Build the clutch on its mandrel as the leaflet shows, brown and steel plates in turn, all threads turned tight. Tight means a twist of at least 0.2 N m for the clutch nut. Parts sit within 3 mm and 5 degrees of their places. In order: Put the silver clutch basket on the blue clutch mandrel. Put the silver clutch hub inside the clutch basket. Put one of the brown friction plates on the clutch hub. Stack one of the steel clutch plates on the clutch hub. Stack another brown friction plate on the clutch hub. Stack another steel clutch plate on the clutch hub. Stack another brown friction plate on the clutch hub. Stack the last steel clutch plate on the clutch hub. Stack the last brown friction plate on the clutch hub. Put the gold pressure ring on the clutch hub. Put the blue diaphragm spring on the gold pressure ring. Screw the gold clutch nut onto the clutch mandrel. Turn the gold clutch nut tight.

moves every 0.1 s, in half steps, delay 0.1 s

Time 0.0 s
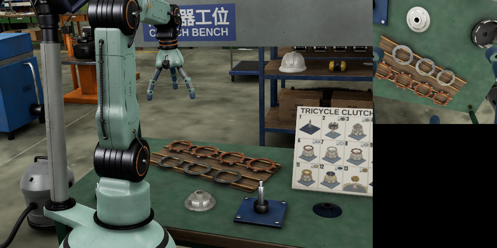C520 R481599600500600501418500558142t500418647i571541647m429541647e454524518

hold
R500506500
R498522499e500520500
R498538499e500540500
R498548496e502550501
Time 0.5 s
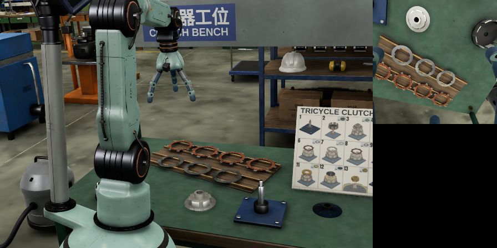C520 R481602601500600500418500558142t500418647i571541647m429541647e454525518

R500544497500500500500e502544501
R503542503e502542501
R502538504e500542500
R500536500e500542497
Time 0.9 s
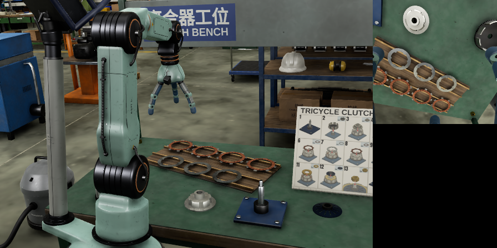C520 R481612600500600500418500558142t500418647i571541647m429541647e454535518

R500528500e500540497
Re500524497
hold
hold
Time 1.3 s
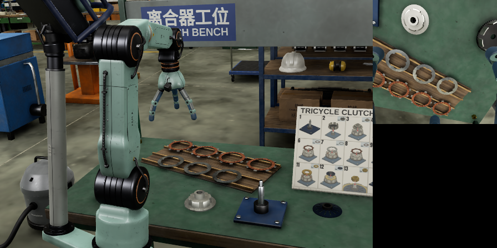C520 R481617600500600500418500558142t500418647i571541647m429541647e454543518

R500504500500500500500
hold
hold
R500500500 B501501509
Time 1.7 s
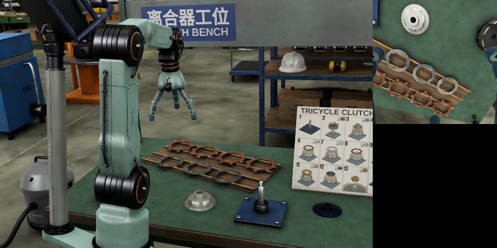C520 R481617600500600501418500558142t500418647i571541647m429541647e454543518

B502502525
B503503543
B503504554
B504504560
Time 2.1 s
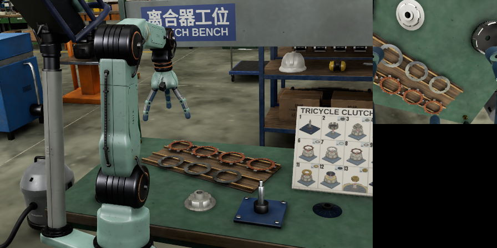C520 R473617604500600501413500550142t500418647i571541647m429541647e454543519

B504504557
B503503548
B502502531
B501501513
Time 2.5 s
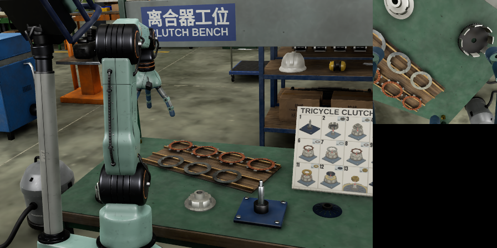C520 R458617608500600500407500536142t500418647i571541647m429541647e453543522

hold
hold
hold
hold
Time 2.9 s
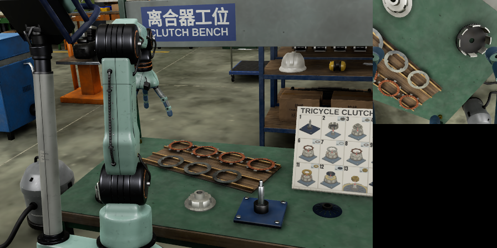C520 R457617609500600501406500535142t500418647i571541647m429541647e453543522

hold
R517506489
R538514474
R561522458500502500500
R577528445500504500500
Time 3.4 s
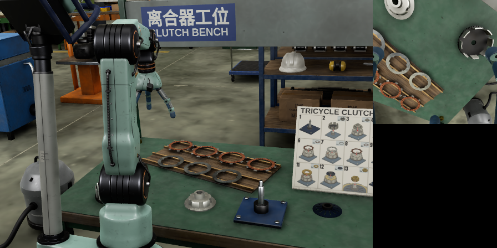C520 R460618607500600501406500535142t500418647i571541647m429541647e453543520

R583532441500504500500
R584532443499504498500
R584532443499504498500
R588532440499506498500
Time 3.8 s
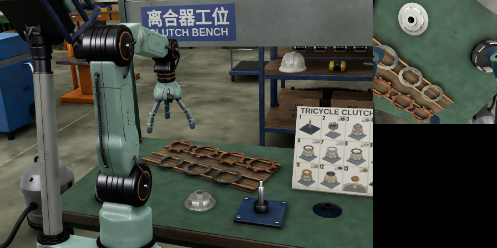C520 R479625594499600501407499537142t500418647i571541647m429541647e448543515

R587532439499506498500
R586532442499506498500
R586532441499508498500
R586532441498508497500
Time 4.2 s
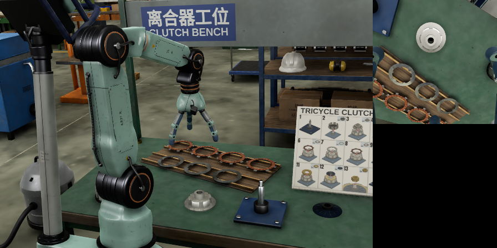C520 R498632581499600501409498541142t500418647i571541647m429541647e444543518

R586532442498506497500
R586532441499506498500
R589532442499506498500
R587532443499506498500
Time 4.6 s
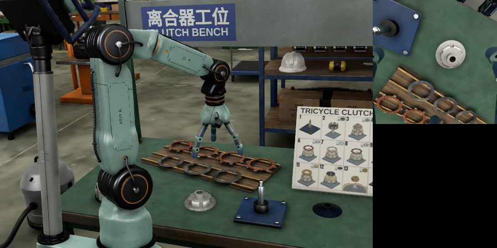C520 R514638569499600501411499545142t500418647i571541647m429541647e448543525

R587532443
R586532441498504497500
R579530446498504497500
R566526455499504498500
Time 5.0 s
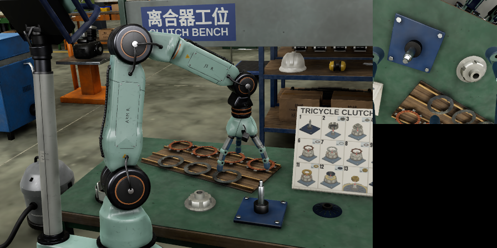C520 R535646555499600501413499549142t500418647i571541647m429541647e461545531

R546518468
R531510481
R514504493
R503502498
